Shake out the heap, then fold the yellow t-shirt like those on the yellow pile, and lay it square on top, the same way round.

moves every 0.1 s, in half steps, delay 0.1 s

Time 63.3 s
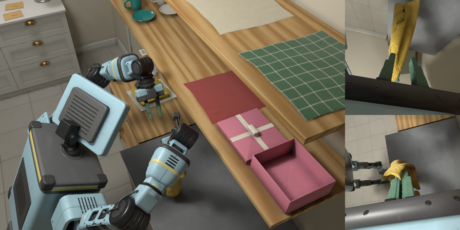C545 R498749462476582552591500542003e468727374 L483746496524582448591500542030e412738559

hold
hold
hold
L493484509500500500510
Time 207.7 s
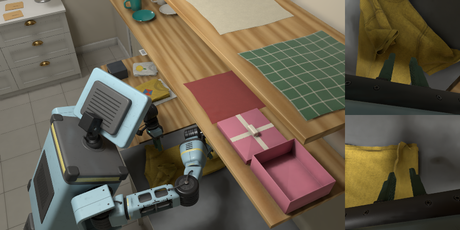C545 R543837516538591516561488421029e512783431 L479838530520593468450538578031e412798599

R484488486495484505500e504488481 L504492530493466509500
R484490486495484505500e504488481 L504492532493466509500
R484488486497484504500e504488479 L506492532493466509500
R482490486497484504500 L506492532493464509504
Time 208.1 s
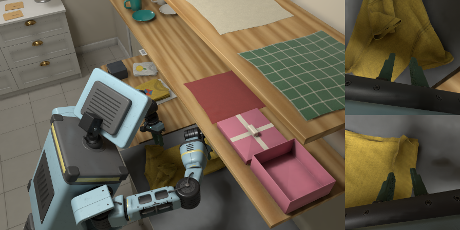C545 R540835513534593517569488428032e514781427 L480837536522592468432538562031e407797600

R484486486497486504500 L506492532495466507500
R484490484495486505503 L504494532495466509505
R484488484495484505500 L504492532493466509500
R484490484497484504504 L506492532493464507500
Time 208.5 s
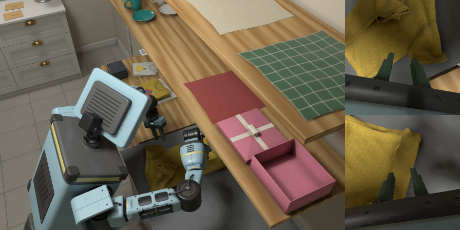C545 R536832509528594517578488438035e514779423 L481835544525592470414535537036e404796602

R482490484497484504500 L506492532493464507500e485488506
R484488484495484505500 L504492532493466509500
R484488486495484505500 L504492532493466509500
R484488486497484504500 L504494532493466509503
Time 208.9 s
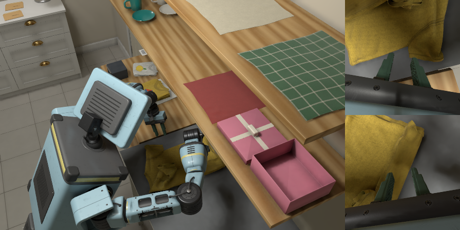C545 R532829506523596517585489449037e515778420 L482833551527592472406531511036e400794603

R482488484497484504500 L506492532493466509500
R484488484496486502503 L506492532495466509500
R484490484494486503500 L504492532495464509500
R484490484495484505500 L506494530493464507500
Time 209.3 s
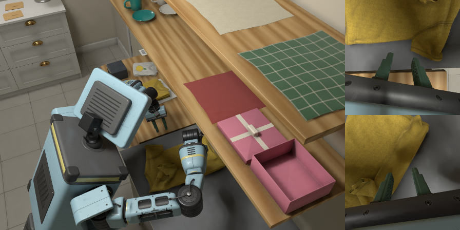C545 R529827503518597517590490458039e515777416 L483832557528592474404526488039e398793604

R482492488497482504500 L521500520493464505500
R481494492498482502500 L533508508494464501503
R479496495498484502500 L540512501494464501500
R479498493498484502500e499490494 L541512503494462501500
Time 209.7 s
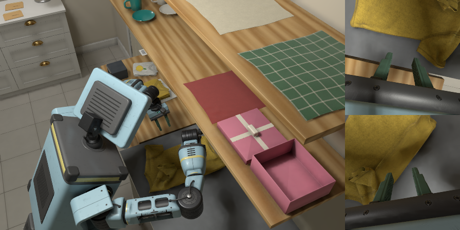C545 R525825500514598517596492472040e515776414 L488832561533592478412521458042e399793603

R481498492498482502500e499490494 L541512503494462501500
R481496492498482502503e501500490 L541510503494464499500
R479498495498484502500e501504494 L538512501494464499500e523502493
R479496495498482502500e499500494 L539510503494462499500e525500491
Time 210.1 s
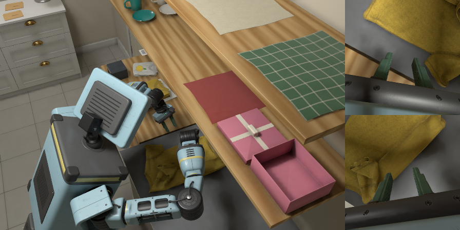C545 R520825498510598517598493484043e515775412 L496835562538591483427518434042e405795602

R481492494498482502500 L541508505494462499500
R481500492498482502500 L539514503494462501500
R481496492498482502500 L539512503494462501500
R479496493498484502500 L539512503494464501500
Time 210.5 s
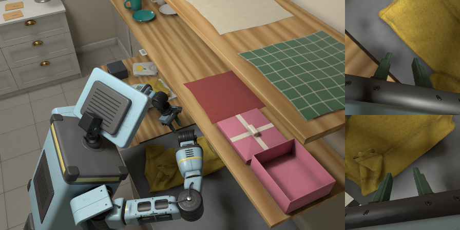C545 R516824497506598517600494498043e515775411 L505837563542590491449515416042e411796599

R479496495498484502500 L539512503494464499500
R479498495498482502500 L537512504494464499500
R481496492498482502500 L537512504494462501500
R481496492498482500500 L539510503494462501500
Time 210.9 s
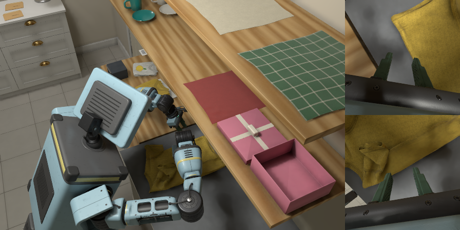C545 R512823496502599516599496511043e515775410 L513840564544590498473511404042e418798596

R479496493498482500500 L539510503494462501500
R481496494498484502500 L535510504496466499500
R489498495 L522506501498478498500
R496500499
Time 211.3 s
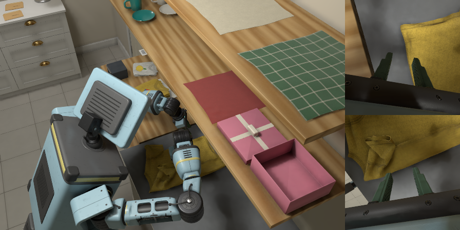C545 R508822494499599515597497523043e515775410 L521842564543590506499507400042e425800591

hold
R500500502500498500500
R500500500
R500500500500500500500
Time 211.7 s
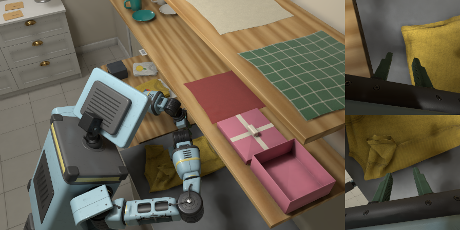C545 R508822494499599515597497524043e515776409 L521842564543590506501507400042e426800590

R498500500500500500500 L502502502500498500503
R492498497500494500500 L514506502496486500500e515496490
R483496494498486502500 L531510502494470501500
R481496492498482502500 L538510501494464501500
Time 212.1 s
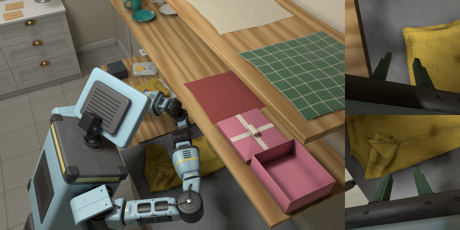C545 R506822494499599515596497527043e515776409 L523843565543590508508505400045e427800589

R481498492498482502503 L537512504494462501500
R481496492498482502500 L537512504494462499500
R481496492498484502500 L534510502494466499500
R487498496500490500500 L520506502496478500500
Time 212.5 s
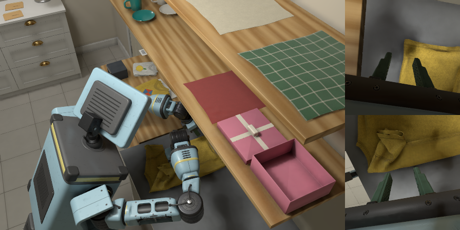C545 R502821492495599513592500539046e515776409 L531845565540591515535500406045e435801582

Re500492496 L506502501500492500500
hold
hold
hold
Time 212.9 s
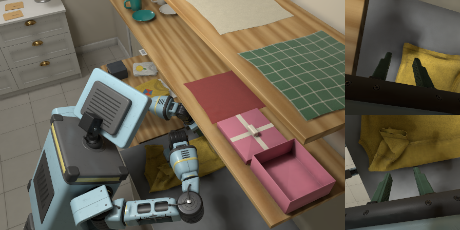C545 R501821492495599513591499542046e515775409 L533846566538591517541500409045e438801580

hold
B500502500
B500507500
B500515500
B500523499
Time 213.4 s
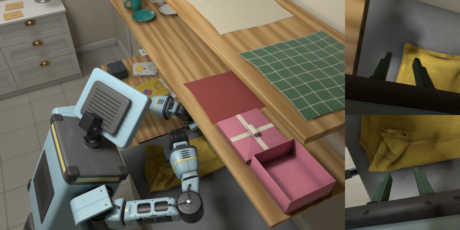C545 R501821492495599513591499542046e515775410 L533846566539591517541500409045e438801581

R499500504498500500500 B500528499
B500531499
B500532499
B500530499
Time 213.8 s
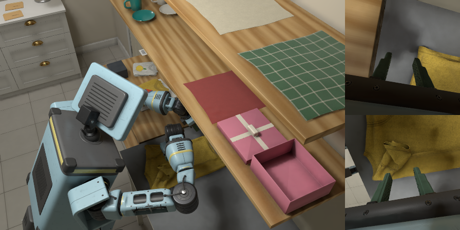C545 R496821503494599512591500542046e510775420 L528846577539591517541500409045e433801591

B500525500
B500519500
B500512500
hold
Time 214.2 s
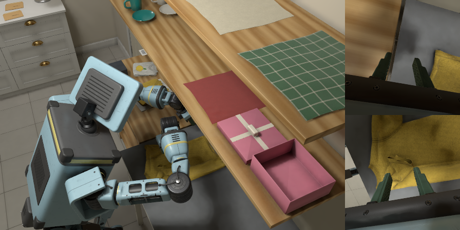C545 R491821513494599512591500541046e505775430 L523846587539591517541500409045e429801601

L502500498
hold
hold
hold
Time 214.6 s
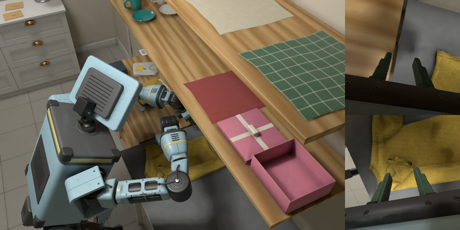C545 R491821513494599513591500541046e505775431 L523846587539591517541500409045e429801602

hold
hold
R493506505502486498500 L508504485
R483512512501472496500 L515506472
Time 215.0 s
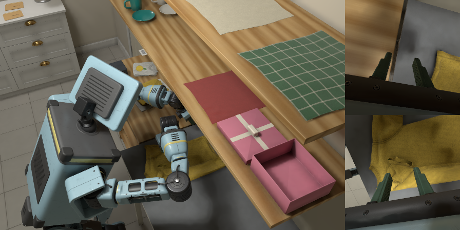C545 R491821514494599512591500541046e505775431 L523846587539591517541500409045e429801602

R480516515501464496500 L518508466
R482516514501464496500 L518508468
R482516514501466496500 L518508466
R482516514501466496500 L518508466
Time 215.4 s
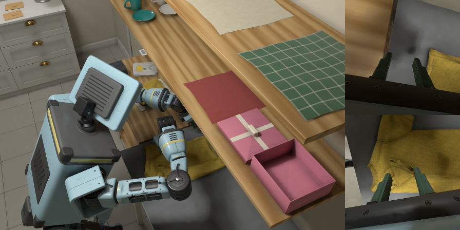C545 R487824516494599512579497562046e505777434 L527847581539591517541500409045e433802597

R482516514503466496500 L518508468
R482516514503466496500 L518508468
R482514514501466496500e500502514 L518506466500498500500
R480514515501466496500 L516506466
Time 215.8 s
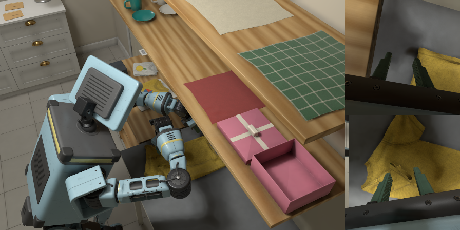C545 R484827519494599513563494578046e505780438 L530849575539591517541500409045e437803591

R482514514501466496500 L516506468
R481514512501468496500 L516506470
R489510507501480496500 L512504480
L503502494
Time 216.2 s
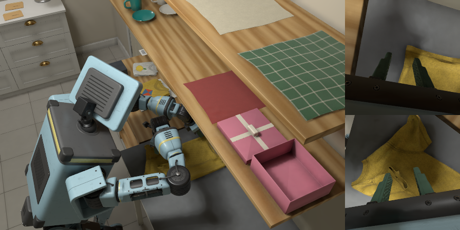C545 R479830522494599512541491591046e504781442 L534850568538591517542500409045e441803585

hold
hold
hold
L500504500
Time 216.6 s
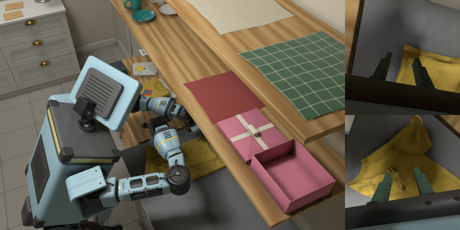C545 R478831523495599512535490593046e504781442 L535851566539591517542500409045e441803584

L498508500
L498512500e502498500
L498512500
L498510498
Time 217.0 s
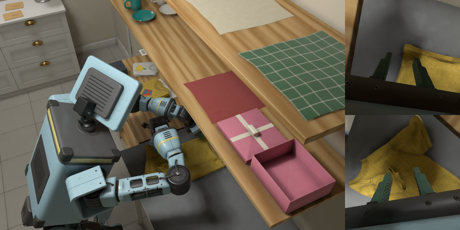C545 R478831523495599512535490593046e504781442 L535852566538591517542500409045e441803584

L498510498
L500510500
L498510500
L498512498
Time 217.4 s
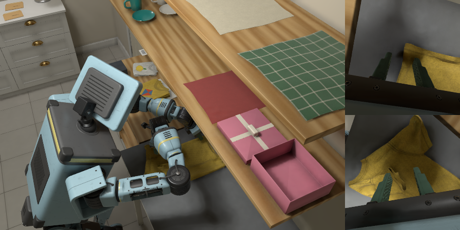C545 R478831523495599512535490593046e504781442 L534854566539591517542500409045e441804584

L500512500
L500512500
L500510500
L500510500
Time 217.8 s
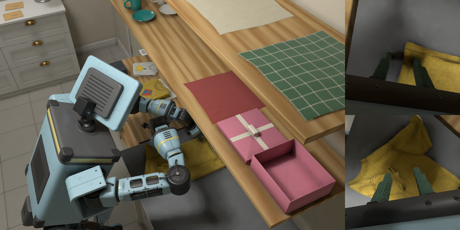C545 R478831523495599512535490593046e504781442 L534857566539591517542500409045e441805584

L500512500
L500500500
hold
hold
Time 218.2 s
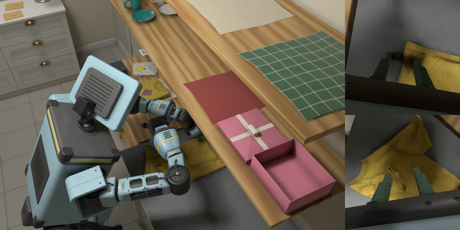C545 R478831523495599512535490593046e504781442 L534857566539591517542499409045e440806584

hold
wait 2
L500500500500500500491
hold
hold
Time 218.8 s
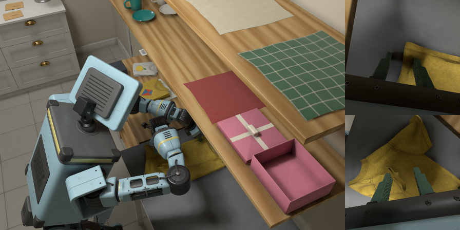C545 R478831523495599512535490593046e504781442 L534857566539591517542500409041e441806584

L500502500
L500504502502500502491
hold
L500504502500500500491
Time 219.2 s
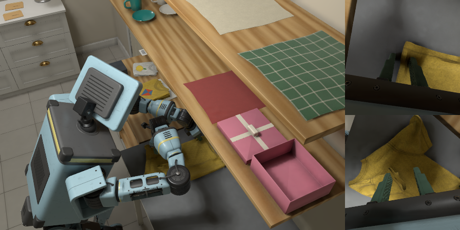C545 R478831523495599512535490593046e504781442 L534857566539591517542500409029e441806583

hold
L500504504500500500482
hold
hold
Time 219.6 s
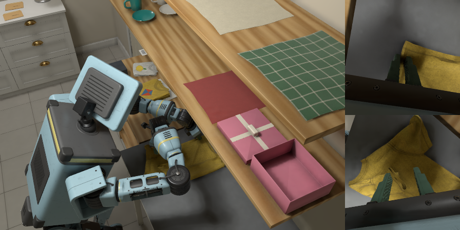C545 R478831523495599512535490593046e504781442 L534857565539591517541499409005e441806583

hold
hold
L500506504
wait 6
R494508519498494498500 L501504506494500499500
R488518536498488498497 L501500506485502494500
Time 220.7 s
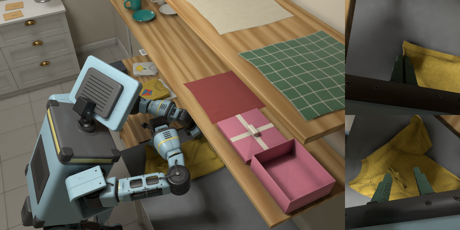C545 R478831523495599512535490593046e504781442 L534857565539591517541500409002e441806583

R485522544496484497500 L501498506481504492500
R487520542496484497500 L499496504481504492500
R485520540498486496500 L500492502479504493500
R485520540498486496500 L500490502479504491500
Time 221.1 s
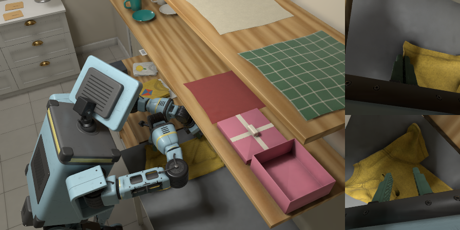C545 R476835531496599509525492597043e502782453 L534857566543590505539487409002e437808588

R485520542498484496500 L500492502481506490500
R487522542498484496500 L500492504481506492500
R487528538496486499500 L500494502479504493500
R488532534496486499497 L500498500475504491500
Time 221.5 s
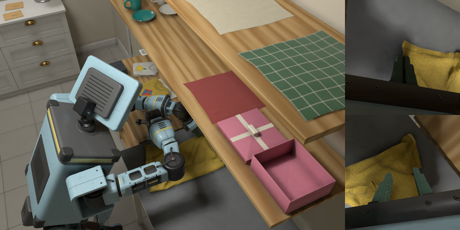C545 R472839540497600506514494599043e499784463 L534855567549587490534471411002e433811592

R488536532496486497500e479508543 L502498500475506491500
R488536532496486497500 L500496502475506491500
R488534534496486497500 L500496500475506491500
R490534531496488497500 L500498502477506491500
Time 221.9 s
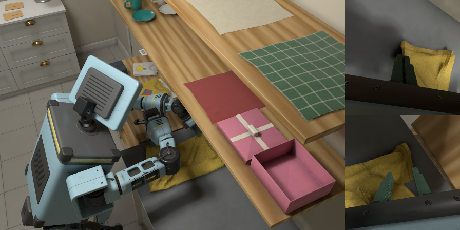C545 R470846546498600503504497600040e494787472 L535855567553581475529455415002e429815595

R492522519 L502498502485504494500
L500500500
R500500498500500500500
hold
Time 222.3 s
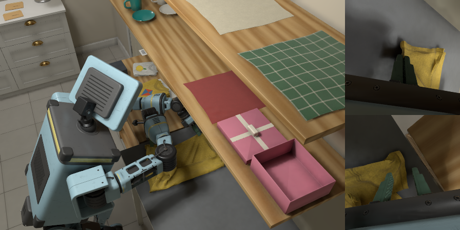C545 R468851551500600500498500600040e491789478 L534855567556574463524443422002e427818596

hold
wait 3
R500502502
R500506504
R499508504
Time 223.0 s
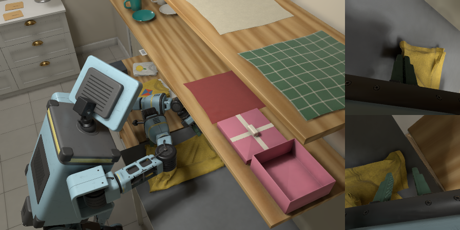C545 R468852551500600500498500600040e491789478 L534855567555574463524443421002e427818596

R498508502
R498508502
R497510504
R497510504
